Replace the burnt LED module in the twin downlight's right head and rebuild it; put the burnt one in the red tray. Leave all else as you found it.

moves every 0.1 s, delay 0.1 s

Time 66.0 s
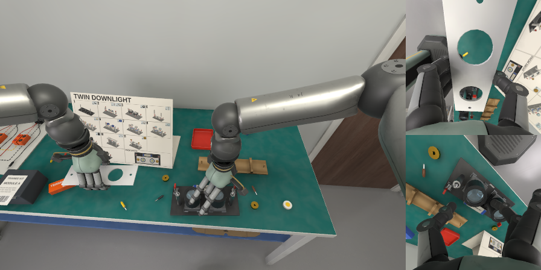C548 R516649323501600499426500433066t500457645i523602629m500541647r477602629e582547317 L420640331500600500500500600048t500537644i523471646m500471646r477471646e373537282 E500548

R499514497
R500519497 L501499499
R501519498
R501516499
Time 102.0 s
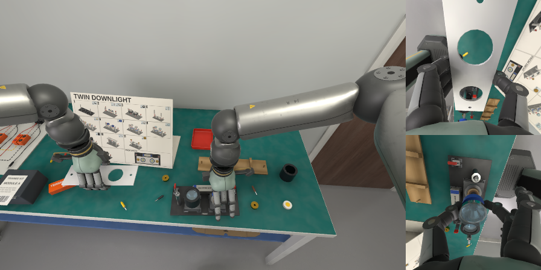C548 R516651322500600500518500402037t500471645i523582644m500526646r477584642e582551317 L420640331500600500500500600047t500537644i523472646m500472646r477471647e373538282 E500548

R519482502r500494503
R530486504
R541491506
R550496506
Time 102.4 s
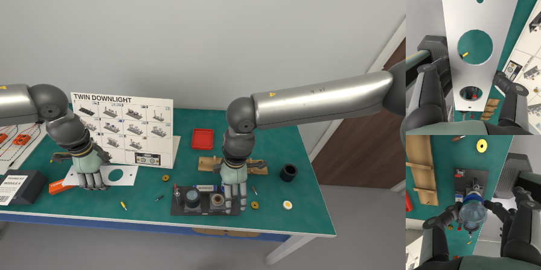C548 R525645324500600500518500402037t500471645i523579645m500526646r477578645e590544315 L420640331500600500500500600047t500537644i523472646m500472646r477471647e373538282 E500548

R554498506
R555499507
R554501507
R550505507e530500477
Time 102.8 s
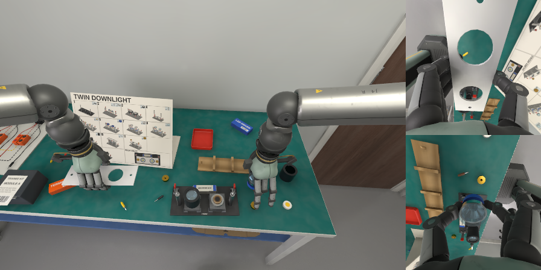C548 R547644327500600500518500402037t500471645i523579645m500526646r477578645e609543305 L420640331500600500500500600047t500537644i523472646m500472646r477471647e373538282 E500548

R544513506
R534521504
R524531502
R515541501
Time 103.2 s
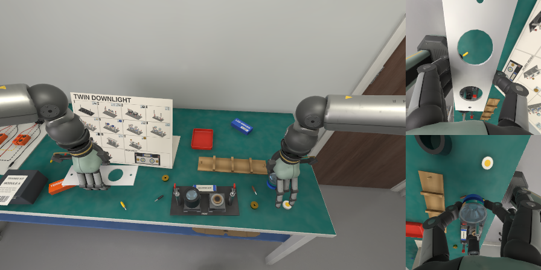C548 R564651330500600500518500402037t500471645i523579645m500526646r477578645e620545296 L420640331500600500500500600047t500537644i523472646m500472646r477471647e373538283 E500548

R508543500
R503539499
R501533499501500499500e489516509 Li500505500r500507498
R500524499
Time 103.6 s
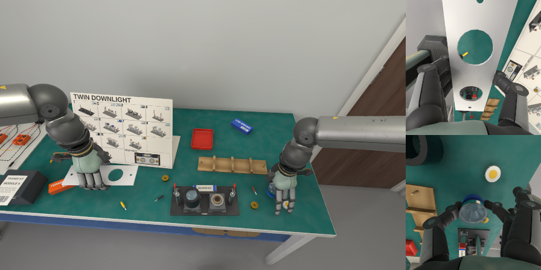C548 R567667330500600499518499402037t500471645i523579645m500526646r477578645e620555297 L420640331500600500500500600047t500537644i523472646m500472646r477471647e373538282 E500548

R500516499
R500512499
R500507499
hold
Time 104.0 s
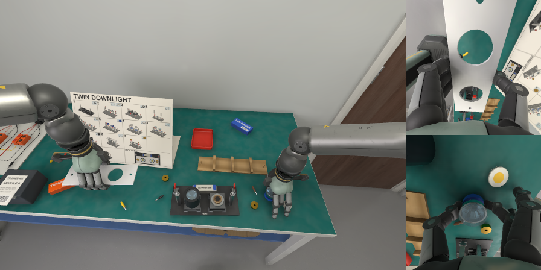C548 R567676330501600500518500402037t500471645i523579645m500526646r477578645e617559299 L420640331500600500500500600047t500537644i523471646m500472646r477472646e373537282 E500548

R500500499 Lr500505499
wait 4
R500499499
hold
hold
Rt500507499m500490498
R500499499t500501500m500499500
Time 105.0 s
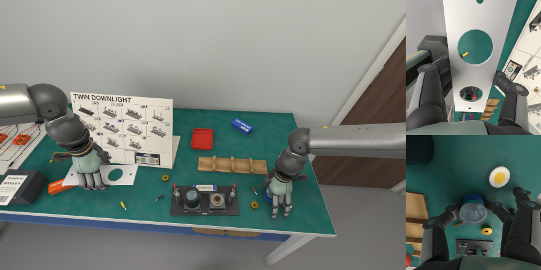C548 R567677330501600500518500402037t500471645i523579645m500526646r477578645e617559299 L420640331500600500500500600047t500537644i523471646m500472646r477472646e373537282 E500548

Rt500499500m500501500
hold
Rt500499500
Rt500499500m500501500
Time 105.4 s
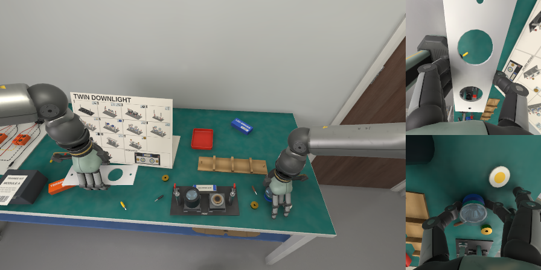C548 R567676330501600500518500402041t500470645i523579645m500528647r477578645e617559299 L420640331500600500500500600047t500537644i523471646m500472646r477472646e373537282 E500548

Rt500495500i500502499m500505500r500502499
Rt500490500i500512494m500510500r500513493
Rt500492500i500514492m500510500r500514492
Rt500495500i500513492m500505500r500514492
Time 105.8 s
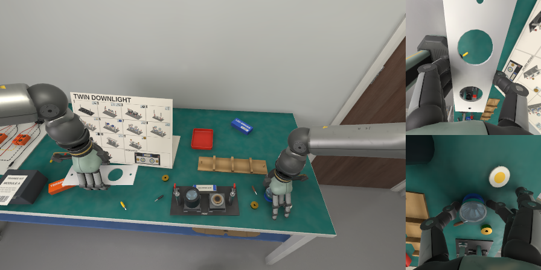C548 R567676330501600500518500402053t500464645i523585641m500534647r477585642e617559299 L420640331500600500500500600047t500537644i523471646m500472646r477472646e373537282 E500548

Ri500513491r500513491
Ri500510492r500510492
hold
R500499499i500502498r500504496
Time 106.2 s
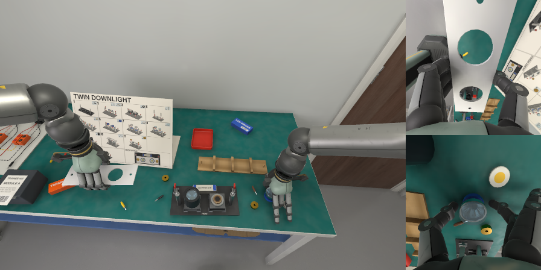C548 R567676330501600500518500402059t500461645i523600632m500537647r477599632e617559299 L420640331500600500500500600047t500537644i523471646m500472646r477472646e373537282 E500548

R500496499i500502498
R500491499r500503498
R500485499 Li500506499r500504500
R500478499i500503498r500503497
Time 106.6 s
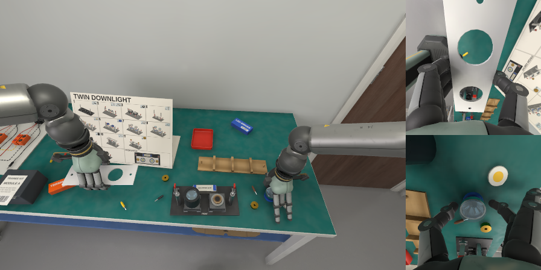C548 R567674330501600500518500402059t500461645i523597634m500537647r477600631e617558299 L420640331500600500500500600047t500537644i523471646m500472646r477472646e373537282 E500548

R500474499
R500473499i500504496
R500477499i500504497
R500483500
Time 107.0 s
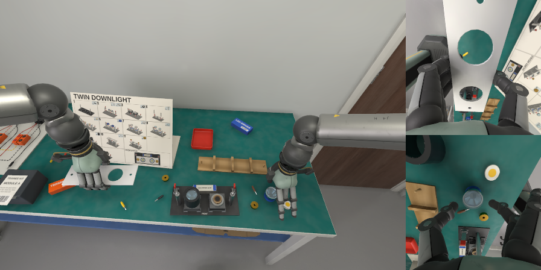C548 R567664330501600500518500402059t500461645i523600631m500537647r477602629e620553297 L420640331500600500500500600047t500537644i523472646m500472646r477471646e373537282 E500548

R500490499
hold
hold
hold
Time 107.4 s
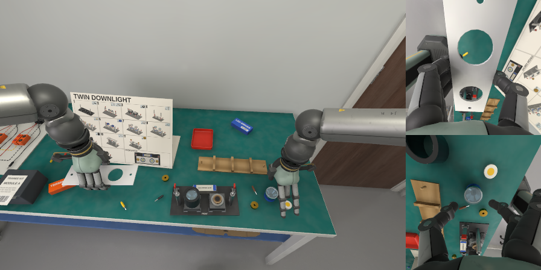C548 R567660330501600500518500402059t500461645i523602629m500537647r477602629e621551296 L420640331500600500500500600047t500537644i523472646m500472646r477471646e373537282 E500548

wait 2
Rt500494501m500505501
Rt500483503m500517503
Rt500474502m500529501
Rt500471499m500530498
Rt500480498
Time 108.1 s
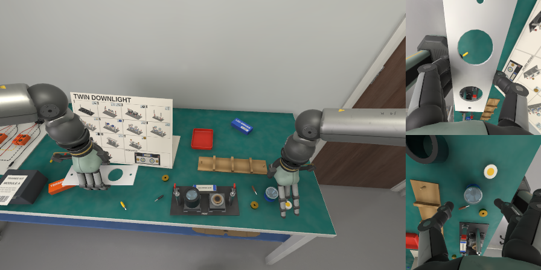C548 R567660330501600500518500402089t500447648i523602629m500554650r477602629e620551296 L420640331500600500500500600047t500537644i523472646m500472646r477471646e373537282 E500548

Rt500487497
Rt500493498
hold
R500498499t500500499m500498500
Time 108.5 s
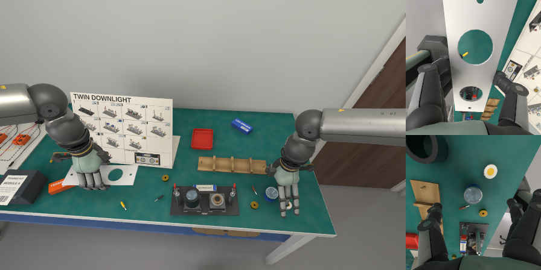C548 R567660330501600500518500402126t500427646i523602629m500573647r477602629e620551296 L420640331500600500500500600047t500537644i523472646m500472646r477471646e373537282 E500548

R500493499t500505500m500494500
R500486499t500508500m500491500
R497478499t500510500m500490500e500486500
R493473498t500510500m500490500
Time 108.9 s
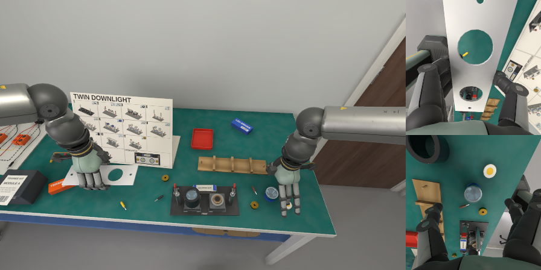C548 R567657330501600500518500402119t500430645i523602629m500567647r477602629e621550296 L420640331500600500500500600047t500537644i523472646m500472646r477471646e373537282 E500548

R482472496t500508500m500490500
R471475495t500507500m500490500
R460481494t500506499m500489500
R453490492t500506499m500489499
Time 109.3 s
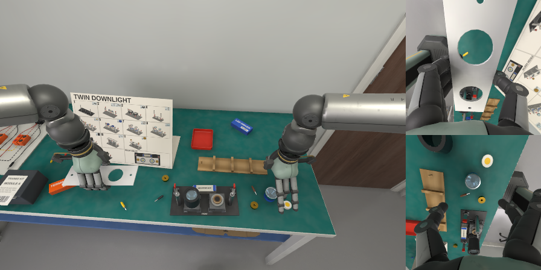C548 R560647329501600500518500402096t500440646i523602629m500554647r477602629e618544298 L420640331500600500500500600047t500537644i523472646m500472646r477471646e372538283 E500548

R450497491t500507499m500489494e464499526
R450499491500500501500t500508500m500489490e462500524
R450500491t500509500m500489487e458501523
R451502491t500509496m500490489
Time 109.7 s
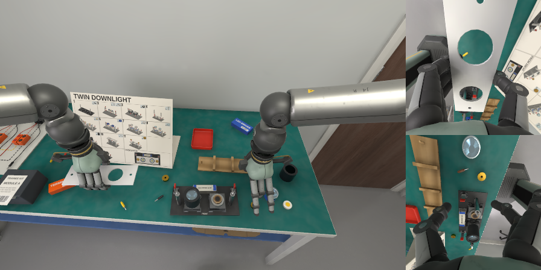C548 R539644326501600500518500402073t500448645i523602629m500539641r477602629e604542308 L420640331500600500500500600047t500537644i523472646m500472646r477471646e373537282 E500548

R456508492t500509493m500496494
R461516493t500509490m500497497
R473523495t500509488m500499499
R485527496t500510490
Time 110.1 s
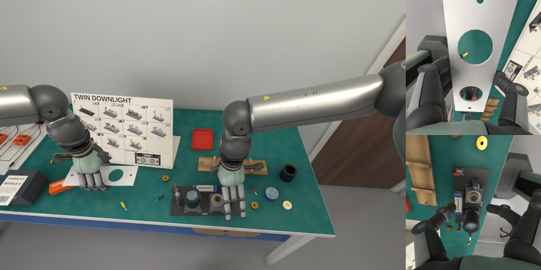C548 R519648323501600500518500402053t500460639i523602629m500530631r477602629e586547316 L420641331500600500500500600047t500537644i523472646m500472646r477471646e373538283 E500548

R495523498t500505499i500499500m500497500r500499501
R500516499t500500505i500496503m500492498r500496503
R502508499t500496502i500501500m500500501r500501500
Rt500501496
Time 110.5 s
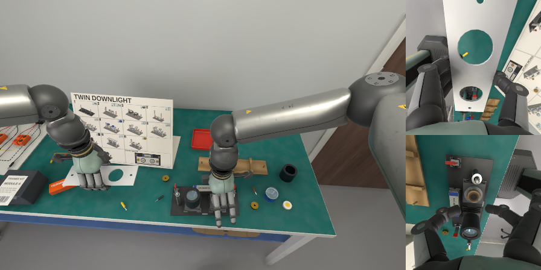C548 R515658322500600500518500402041t500467633i523601630m500527630r477601630e581554318 L420641331500600500500500600047t500537644i523472646m500472646r477471646e373538282 E500548

Rt500500497m500501500
R500499499t500504498i500497503m500494498r500497503 Li500507498
Rt500501499i500501500m500501500r500501500
Ri500499500m500499500r500499500
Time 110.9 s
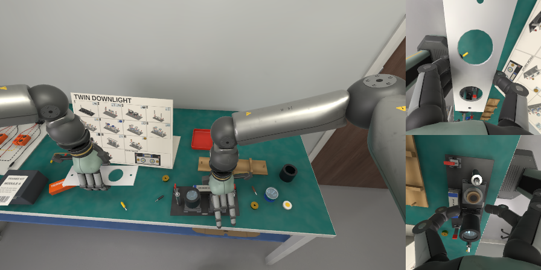C548 R515659322500600500518500402041t500467630i523602630m500526630r477602629e581554318 L420641331500600500500500600047t500537644i523472646m500472646r477471646e373538283 E500548

Rt500501499i500501499m500504501r500501499
Ri500502498r500502498
Rr500503497
Rr500503497
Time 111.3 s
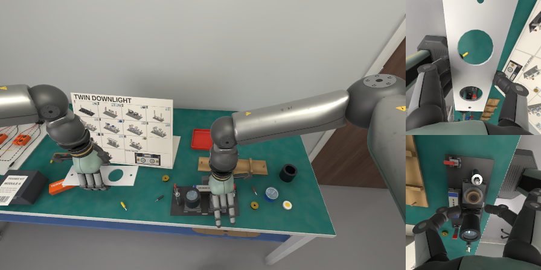C548 R515659322500600500518500402041t500469629i523600631m500528630r477600631e580554318 L420641331500600500500500600047t500537644i523472645m500472646r477471646e373538282 E500548

R502499499
Rr500503497
hold
hold
R501507499r500503498
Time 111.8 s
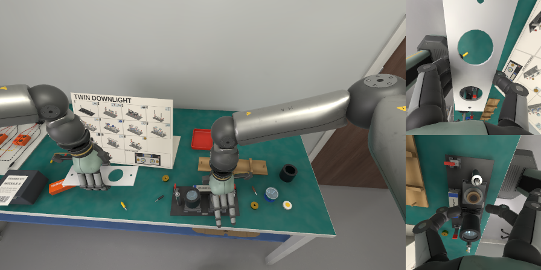C548 R515659322500600500518500402042t500469629i523601631m500529631r477600632e581554318 L420641331500600500500500600047t500537644i523472645m500472646r477471646e373538283 E500548

R501514499
R501519498r500503497
R501520498
R501516499r500501499
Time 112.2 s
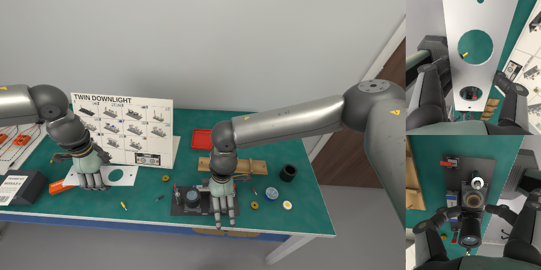C548 R515664322500600500518500402042t500469629i523601631m500529631r477602630e580558318 L420641331500600500500500600047t500537644i523472645m500472646r477471646e373538283 E500548

R501510499
R502505499
hold
hold
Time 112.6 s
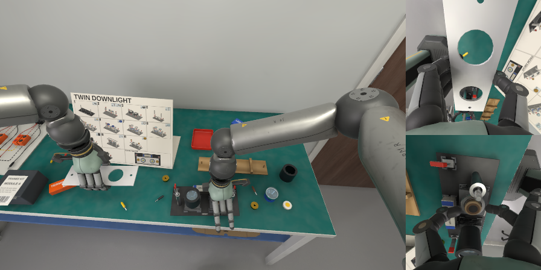C548 R515669322500600500518500402042t500469629i523601631m500529631r477603629e579561317 L420641331500600500500500600047t500537644i523472645m500472646r477471646e373538282 E500548

Rt500503500i500502498m500498500
Rt500506500m500495500
R500500499
Rm500495500
Rt500503500m500495500
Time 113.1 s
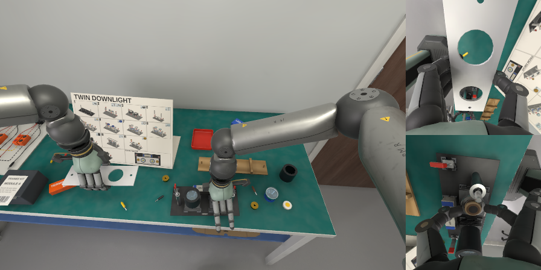C548 R515670322500600500518500402034t500473629i523600631m500525631r477603629e579561317 L420641331500600500500500600047t500537644i523472645m500472646r477471646e373538282 E500548

R501499499m500495500
Rt500503499m500495500
Rt500499499m500499500
Rt500501498i500502498m500497498r500499501
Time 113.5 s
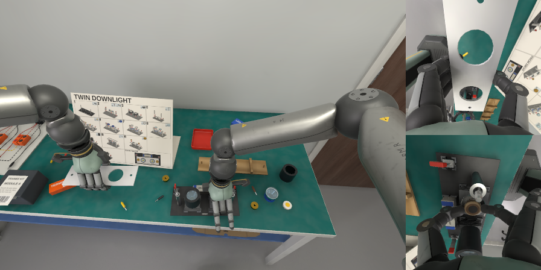C548 R515670322500600500518500402027t500475630i523600631m500520631r477603629e579561317 L420641331500600500500500600047t500537644i523472645m500472646r477471646e373538283 E500548

Rt500502498i500499501m500495497r500494505
Rt500502499i500496503
Rt500503500i500495504m500495499r500494505
Rt500504499i500495504r500494505
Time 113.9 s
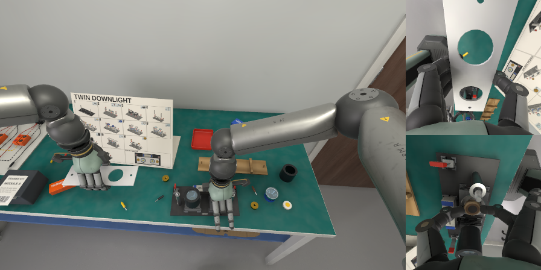C548 R515670322500600500518500402025t500476628i523598633m500519629r477598633e579561317 L420641331500600500500500600047t500537644i523472645m500472646r477471646e373538283 E500548

Ri500493505m500494499r500493505
Rm500494498r500493505 Lt500490499i500505499r500505499
Rr500493504
Ri500495503r500493504
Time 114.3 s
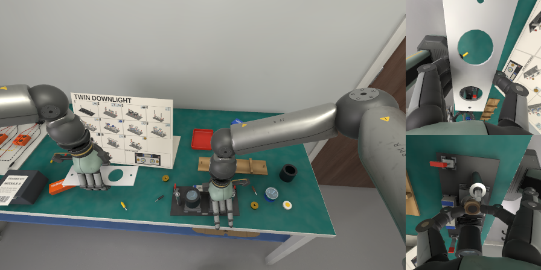C548 R515669322500600500518500402025t500476629i523592638m500519630r477592638e579561317 L420641331500600500500500600047t500537644i523472645m500472646r477471646e373538283 E500548

Ri500495503r500494503 L500498498
R501499499i500495503r500494503 L495498495
R501497499500501500500i500496502r500494503 L489499491
R501492499500505500500e499494501 L480499485
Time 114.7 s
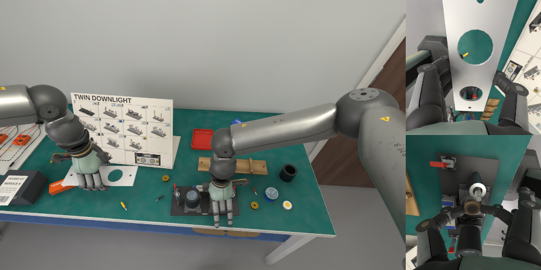C548 R515669322500600500518500402025t500476629i523586642m500519630r477583643e579561317 L419641330500600500500500600047t500537644i523472645m500472646r477472646e372538282 E500548

R501485499500511500500 L473498481
R500477499500520500500i500497501r500498501 L466498476
R500471498500527500500 L463498474500500500500
R501469499500531500500i500497501e504486500 L466499475
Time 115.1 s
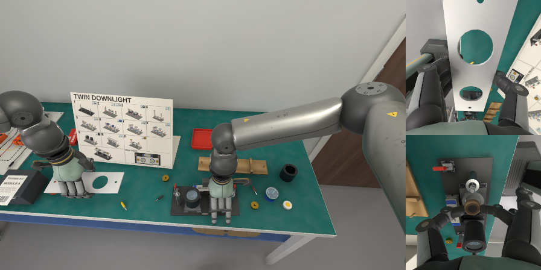C548 R515663322500600500501500400025t500476629i523582643m500519630r477579645e580558317 L407640323500600500500500600047t500537644i523472645m500472646r477472646e365541269 E500548

R501469499500532500500i500497501e502477501 L472499479
R501470499500531500500e499473500 L480499486
R501471500500529500500e498470499 L487499491
R501477499500522500500e499477499 L494498495e499500496
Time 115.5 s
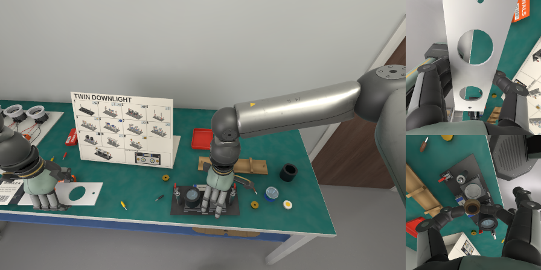C548 R515651322500600500461500408025t500476629i523578645m500519630r477578645e582548318 L395640315500600500500500600047t500537644i523472645m500472646r477472646e359546254 E500548

R501484499500514500500e500489499
R501491499500507500500e500495500
L501500498
hold
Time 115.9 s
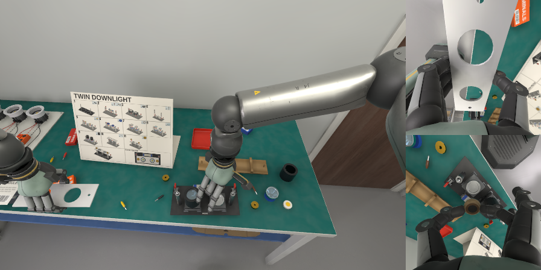C548 R515643322501600500436501423025t500476629i523578645m500519630r477578645e582542317 L393640313500600500500500600047t500537644i523472645m500472646r477472646e359546253 E500548

hold
hold
R501499499 B506503500
B517508500
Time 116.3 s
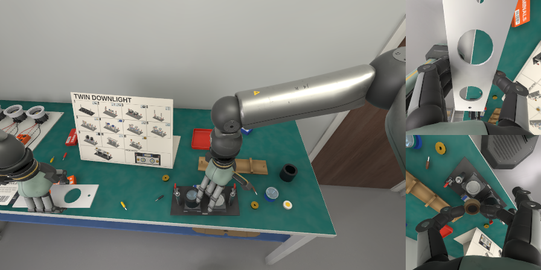C548 R515643322501600500436501423025t500476629i523578645m500519630r477578645e582542317 L393640313500600500500500600047t500537644i523472645m500472646r477472646e359546252 E500548

B529513500
B538518500
B545521500
B549523500
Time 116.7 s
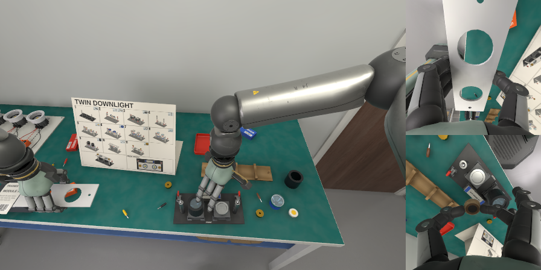C548 R515643323501600501436501423025t500476629i523578645m500519630r477578645e580542321 L392640314500600500500500600047t500537644i523472645m500472646r477472646e357546257 E500548

B549523500
B547522500
B541519500
B533515500
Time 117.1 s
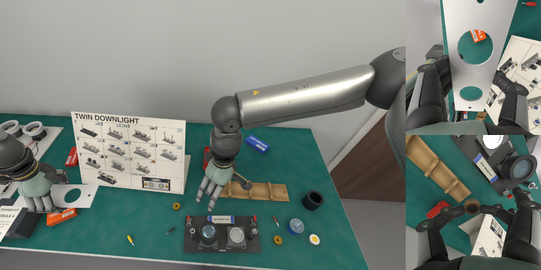C548 R515643322501600500436501423025t500476629i523578645m500519630r477578645e582542316 L393640313500600500500500600047t500537644i523472645m500472646r477472646e359546252 E500548

B522511500
B511505500
hold
hold
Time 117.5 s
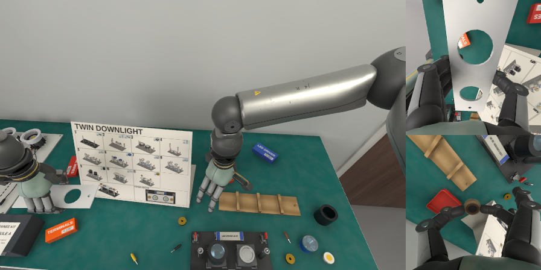C548 R516643321501600500436500423025t500476629i523578645m500519630r477578645e583542315 L393640312500600500500500600047t500537644i523472645m500472646r477472646e359546250 E500548

hold
hold
hold
hold
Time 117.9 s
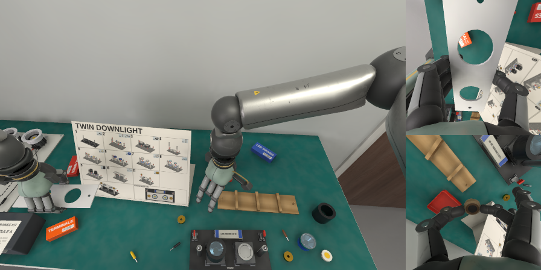C548 R515643322501600500436501423025t500476629i523578645m500519630r477578645e582542318 L392640313500600500500500600047t500537644i523472645m500472646r477472646e358546253 E500548

hold
hold
hold
R502501506
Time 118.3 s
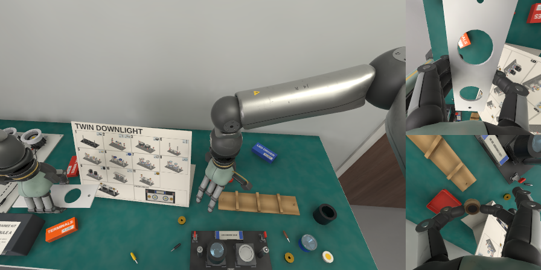C548 R515643322501600500436501423025t500476629i523578645m500519630r477578645e582542317 L393640313500600500500500600047t500537644i523472645m500472646r477472646e359546252 E500548

R503503516
R505505527
R507507536
R509509544
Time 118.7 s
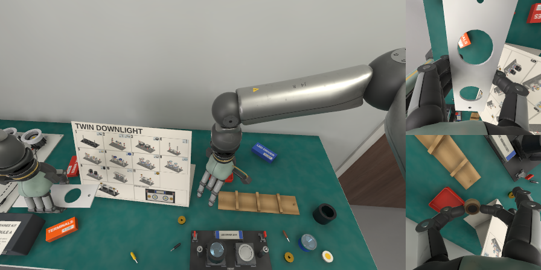C548 R516644329501600500436500423025t500476629i523578645m500519630r477578645e582543317 L393640313500600500500500600047t500537644i523472645m500472646r477472646e359546253 E500548

R509511547
R509518546
R508526542e482515505
R506536531e480521505
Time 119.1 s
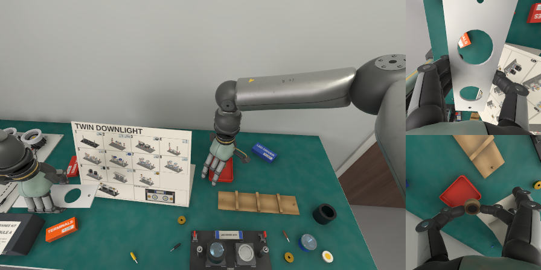C548 R519650348501600499436500423025t500476629i523578645m500519630r477578645e578547318 L393640313500600500500500600047t500537644i523472645m500472646r477472646e358546252 E500548

R504542520e482527503 Le500499504
R503543508e486529500
R502537502e488525499
R501527498e492518498
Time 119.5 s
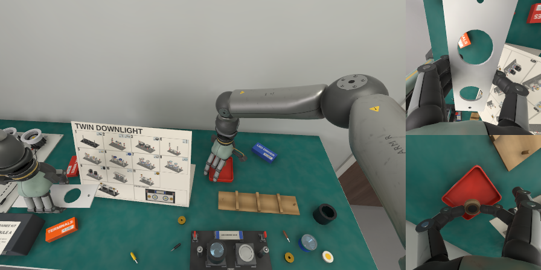C548 R521665358501600499436500423025t500476629i523578645m500519630r477578645e571557319 L393640313500600500500500600047t500537644i523472645m500472646r477472646e359546252 E500548

R500517498
R501511499
R501508499
R501504499
